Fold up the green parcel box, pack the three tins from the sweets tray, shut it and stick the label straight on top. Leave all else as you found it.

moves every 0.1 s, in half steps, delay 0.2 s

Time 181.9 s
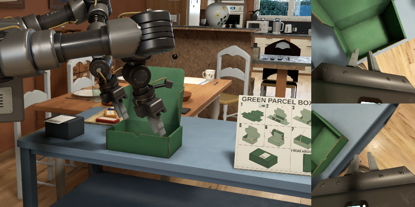C513 R510598578533591525559500419026e505514506 L475598627534591525559500419026e445496654

R495496493 B517501515
R497498493 L498496494
hold
hold
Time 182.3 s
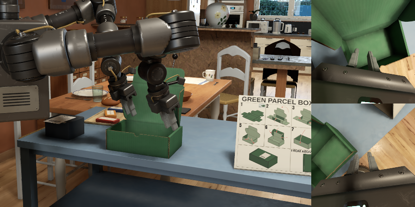C513 R516598588532591526563500422026e515514516 L479598635532591526563500422026e448496661

hold
hold
hold
hold
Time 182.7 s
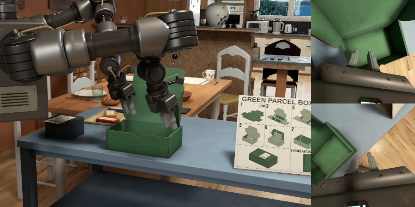C513 R516598587532591527563500422026e515514516 L479598634533591527563500422026e448496661

hold
hold
hold
hold
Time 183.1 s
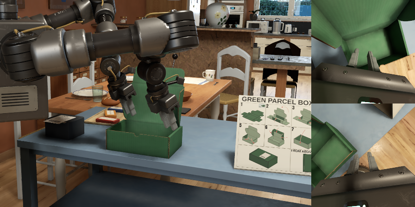C513 R516598587533591527563500422026e515514516 L479598634533591527563500422026e448496661

L478452504496492500539
L456402509494482500500
L441366514492476501500
L437366514492476501500e406388524
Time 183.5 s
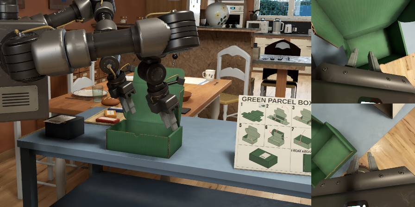C513 R516598587532591527563501422026e515514516 L476590635532591526566498425045e443489663

L439368513492476501500e396394526
L440372517490474502500e386402521
L442394533490464502500e386416521
L447428551490456502500e402440523
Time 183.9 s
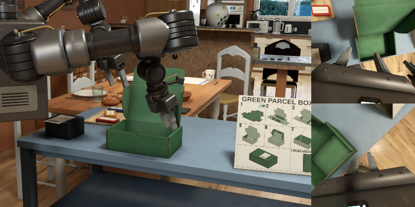C513 R516598587532591527563501422026e515514516 L464565638528593526577495437065e425469667

L459482572493446503500e444484533
L473528586495442504500e485522544
L483558595495438504500e507546551
L487564598496438501500e508550553
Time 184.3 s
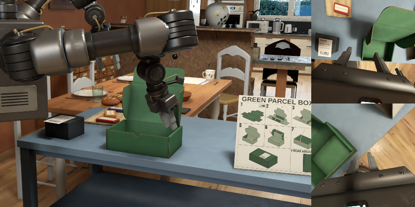C513 R515597587533591527563500422026e515514516 L456559650518594528593493465065e412464674

L483564595496440501500
L481562593496440501500
L482562591496440501500
L484564592496438501500
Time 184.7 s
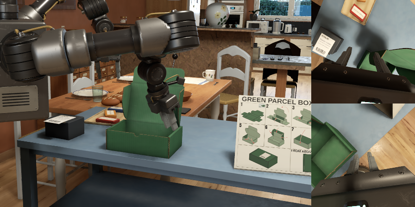C513 R516598587532591527563500422026e515514516 L453571668505595529600494504065e413474684

L486564591499438503500
L486562589497440503500e493554542
L485562588496440501500e489552539
L483562588498440501500e488560541
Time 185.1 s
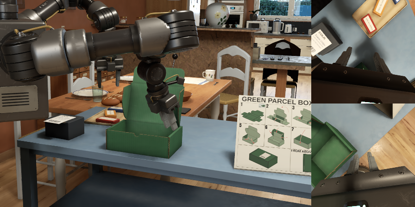C513 R516598587532591527563500422026e515514516 L451583685491596526590496543065e412486694

L483564588498440501500e488568541
L486564589496440501500
L487568587496442501500
L488574580498446501500
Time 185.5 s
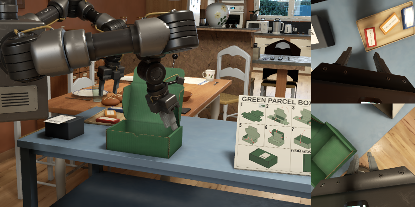C513 R516598587533591527563500422026e515514516 L448595702481596518566499575065e410498702

L491600559498460501500
L495614536500476500500
L499588513500490500500
L503540501
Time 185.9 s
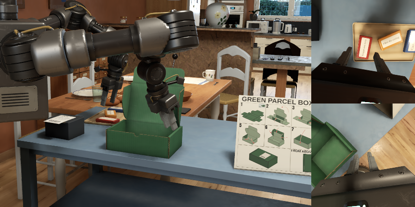C513 R516598587533591527563500422026e515514516 L446613714476596510542501591065e412512705

L503506497501500497500
hold
hold
L501520502
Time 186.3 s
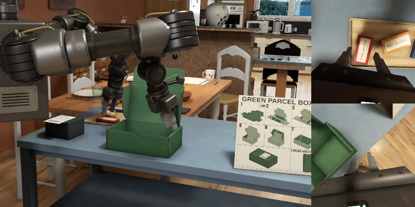C513 R516598587533591527563500422026e515514516 L446618714476597511541500591065e413516706

L501540502e506534504
L500552500e505546507
L500548500e507538502
L500534500
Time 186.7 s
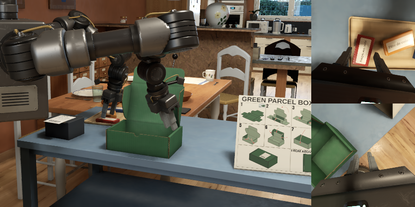C513 R516597587532591527563500422026e515514516 L446623714476597511541500591065e413520706

L500514500
L500512500502500499475
hold
hold
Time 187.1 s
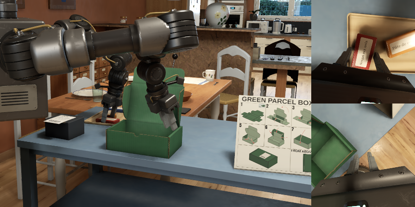C513 R516598587533591527563501422026e515514516 L446626714476597510541501591065e414523706

hold
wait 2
L501458502
L500406494503504497500
L499374466501516497500
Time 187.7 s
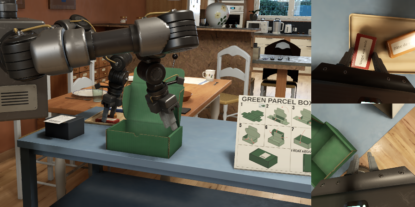C513 R516598587533591527563501422026e515514516 L446626714476596510541501591055e414522706

L493382432498528501500
L493402406498540501500e489428489
L494416397498544501500e502422478
L493426395498546501500e511418468
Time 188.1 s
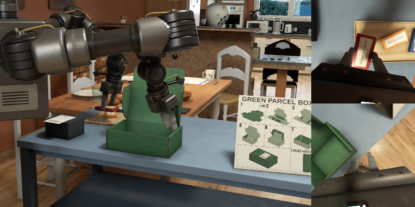C513 R516597587533591527563500422026e515514516 L445606706479597513552499586055e408507706

L493430395498546501500e515422462
L492428391498546501500e516430459
L492426391498546501500e519430454
L492426391498548501500e519414439
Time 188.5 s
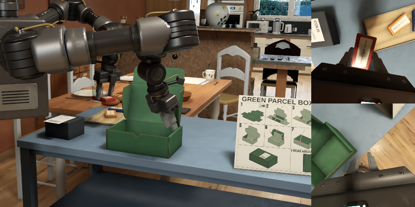C513 R516598587532591527563500422026e515514516 L444592687484597519575499566055e411493700

L494428391498546501500e520410430
L494430391498546501500e517418429
L492428391498546501500e512428431
L492428391498548501500e506428429
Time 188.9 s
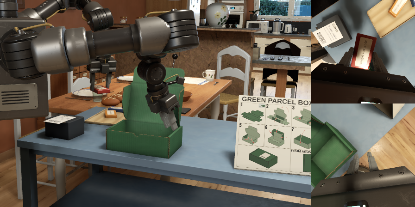C513 R516598587532591527563500422026e515514516 L443579667491597522591499541055e414478688

L494428391497548499500e502430424
L495430388497548499500e497432422
L498440391498546501500
L510488406501544502500
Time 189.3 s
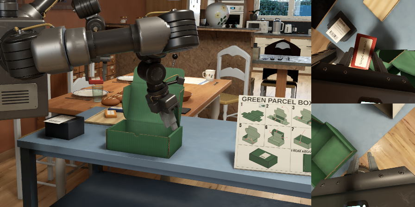C513 R516598587532591527563500422026e515514516 L442566647498597523599499512055e415465674

L528542423501540502500
L543594446500532500500
L553620466500524500500e615584453
L554632479502520499500e612602458
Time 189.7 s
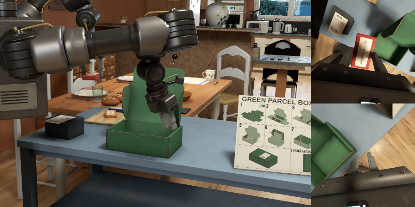C513 R515597587533591527563500422026e515514516 L444566630504597524599500484055e427466661

L555634481504520499500e604610457
L569620479504518499500e588620472
L591600481502514499500e567606478
L618566484
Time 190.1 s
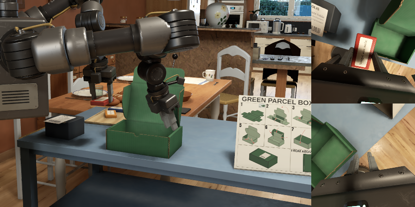C513 R516598587533591527563500422026e515514516 L455590625507597524596500471055e446486654

L639538488
L650516488501502497500
L648512487
L641530492e531548436
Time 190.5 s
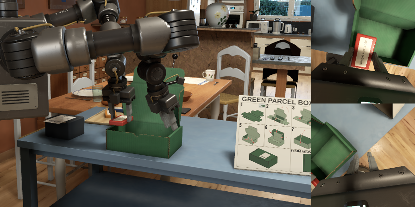C513 R516598587532591527563500422026e515514516 L477602622507597524594501467055e454498649

L627558495e534580444
L593596502e533608457
L556618506e524622480
L524598506e513596490
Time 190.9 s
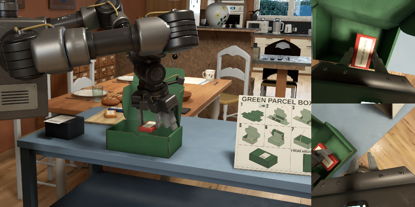C513 R516598587533591527563500422026e515514516 L502610620508597524594501466055e460512638

L508562503e506564498
L503524501
hold
L500500500
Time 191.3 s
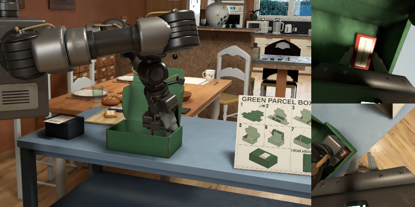C513 R516598587532591527563500422026e515514516 L507626621509597524594500466055e462526637

hold
hold
L500502500500500500510
L500502500500500500507
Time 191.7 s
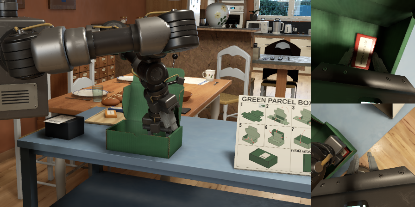C513 R516598587532591527563500422026e515514516 L507626621509597525594500466055e462526637

hold
hold
L496470500
L489416500
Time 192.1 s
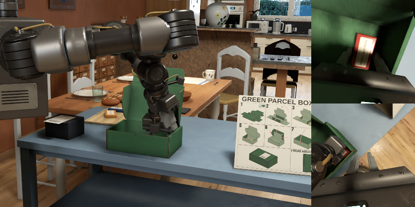C513 R516598587532591527563500422026e515514516 L507627621508597525594500466062e462527636

L467378498499500498503
L433380498e474388543
L395412500e467396547
L367448507e467422552
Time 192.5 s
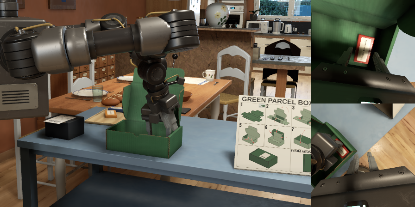C513 R516598587532591527563501422026e515514516 L504611621509597524594499466062e459512643

L352474511e469452557
L349488516e470452540
L355488531499498503500e468450538
L366480557500496504500e459450555
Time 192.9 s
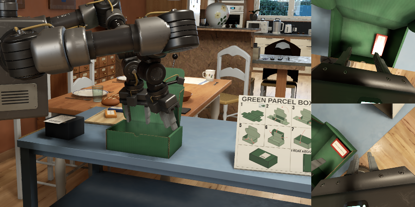C513 R516598587532591527563500422026e515514516 L480602622510596524594499466065e453499652

L391470590500494504500e442458587
L422462619499492503500
L446458637501490502500
L457458643501490502500
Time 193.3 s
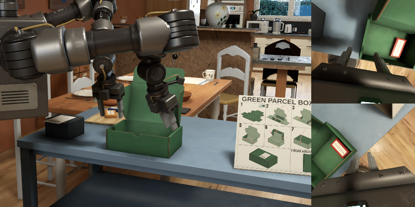C513 R516598587532591527563501422026e515514516 L457597634509597524595499468065e443491666

L466470644501488502500
L473486646500486500500e381506613
L484506646500482500500e392528598
L490518646500480500500e404544585
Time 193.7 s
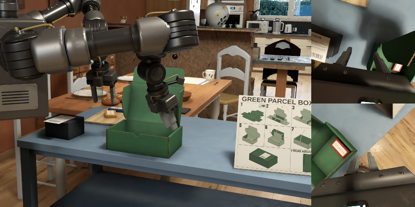C513 R516598587532591527563500422026e515514516 L449591661507597524597500475065e421489690

L493524647501478502500
L494526649503478501500
L495526646502478499500
L495526646502478499500
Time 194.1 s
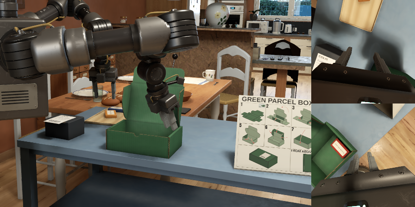C513 R516598587533591527563500422026e515514516 L448594688503597524599500487065e404497705

L496526648502478499500
L496526648502478499500
L497528645504480499500
L496532643504480499500e494546513
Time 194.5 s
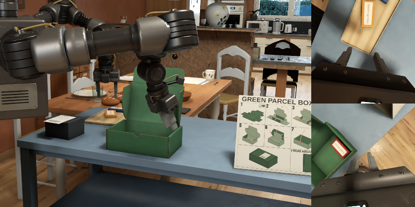C513 R516598587533591527563500422026e515514516 L446599716499597524600501502065e394505711

L498556621504482499500e509566512
L501592584502488499500e517590511
L500598545502494499500e514586508
L502562516e506554504
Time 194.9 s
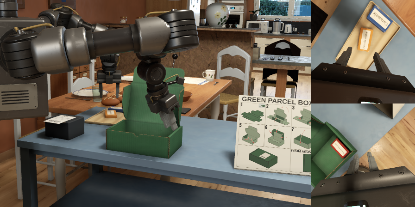C513 R516598587533591527563500422026e515514516 L445607741496597525599500514065e395516713

hold
L503500497502500499500
hold
hold
